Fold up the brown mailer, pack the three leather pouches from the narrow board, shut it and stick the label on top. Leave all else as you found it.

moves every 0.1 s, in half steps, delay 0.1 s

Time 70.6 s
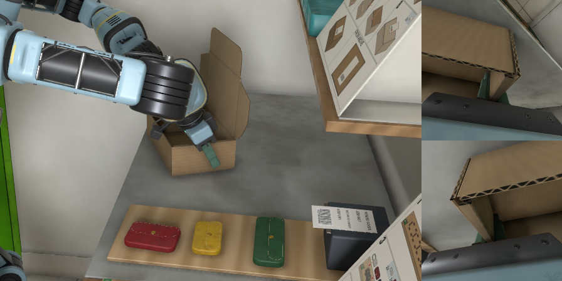C525 R506668572544589514467501594009e478592493 L484668627544589516465500594009e407598671

hold
hold
hold
R500504500500500500521 L500504500500500500521
hold
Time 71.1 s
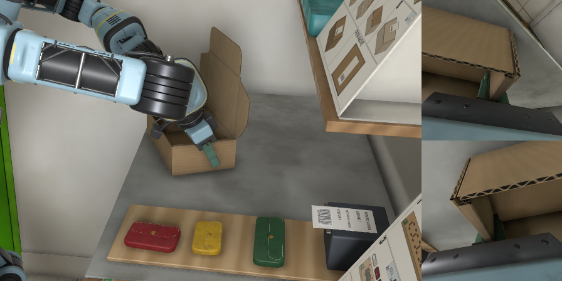C525 R506668572544589514467501594009e478591492 L484667627544588516465500594009e407598671

hold
hold
hold
hold
hold
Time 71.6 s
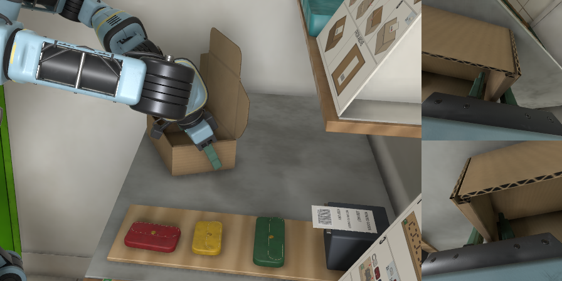C525 R506668572544589514467501594030e478591493 L484667627544588516465500594030e407598671

hold
L497502499500498500500
L497502499500496500500
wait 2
R499498498 L497498499
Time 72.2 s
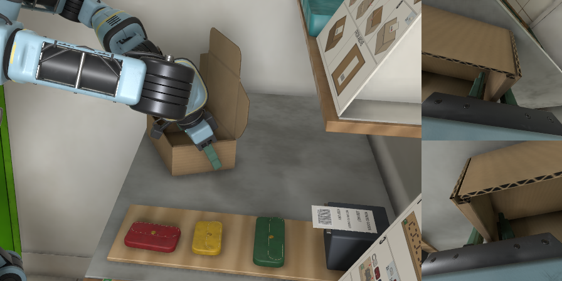C525 R506668572544589514467501594030e478591493 L484668627543589517464500593030e407598670

R494474496 L493480499
R488446495 L488454499
R488424495 L487428497
R490420489500500500540 L488420499498496501534
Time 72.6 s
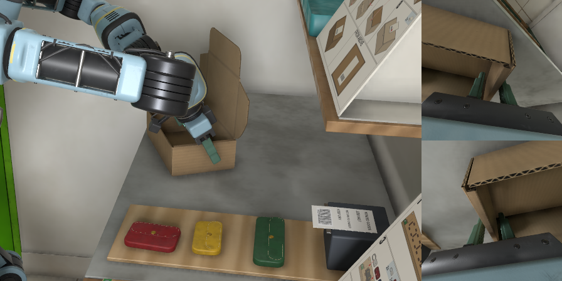C525 R504662571544589514467501594030e479588491 L482663627544588517464500593030e407596672

R492446466498502501540 L488438508487482504500
R495480440501510502540 L485466519473464509500
R498498428506532508540 L482478522468456512500
R498500423511552513538 L482478522466454512500
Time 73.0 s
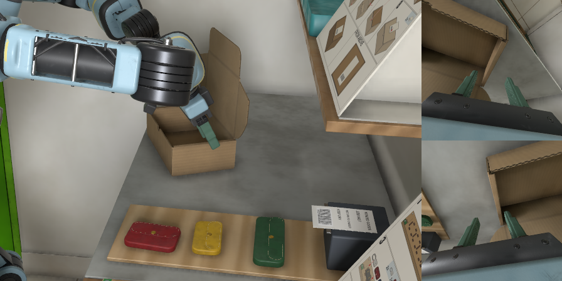C525 R502650566544589513469501595055e479582482 L479650628540590514455506589061e404590676

R498502423512562514500e489502452 L482476522466454512500
R498502423512566514500 L482478522468454512500
R499504422512566514500 L484478521468456512500
R499506422512564514500 L486476521466456512500
